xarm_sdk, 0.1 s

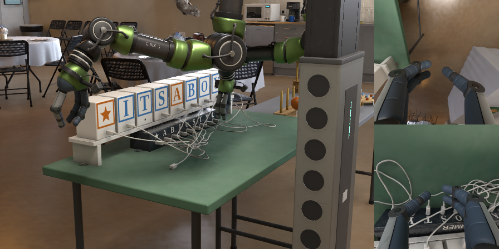R 362 -216 882, 5 14 -99, -19 97 13, 22, tips 0 -20 146, 12 19 147, -12 19 147. L 379 590 1023, 26 0 -97, 0 100 -1, 21, tips 0 19 146, 12 -19 146, -12 -19 146. Base. Camera -579 1534 1328, 52 -82 -24, -85 -53 -1
right.set_servo_cartesian([362.1, -216.3, 882.1, 172.5, 4.2, -169.5])
right.set_gripper_position(146)
right.move_thumb(0.0, -20.0, 145.9)
right.move_index(11.5, 18.8, 146.8)
right.move_middle(-11.5, 18.7, 147.2)
left.set_servo_cartesian([379.2, 589.5, 1022.7, -179.7, 15.2, -179.8])
left.set_gripper_position(143)
left.move_thumb(0.0, 19.5, 145.5)
left.move_index(11.5, -18.7, 146.4)
left.move_middle(-11.5, -19.0, 146.3)
base.move(0.0, 0.0, 0.0)

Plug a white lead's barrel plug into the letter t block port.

right.set_servo_cartesian([319.5, -172.2, 890.9, 172.8, 4.7, -157.5])
right.set_gripper_position(147)
right.move_thumb(0.0, -20.7, 145.3)
right.move_index(11.5, 19.3, 146.8)
right.move_middle(-11.5, 18.3, 147.2)
left.set_servo_cartesian([379.6, 589.5, 1022.6, -179.7, 15.2, -179.8])
left.move_thumb(0.0, 20.1, 145.6)
left.move_index(11.5, -19.4, 146.8)
left.move_middle(-11.5, -19.1, 146.8)
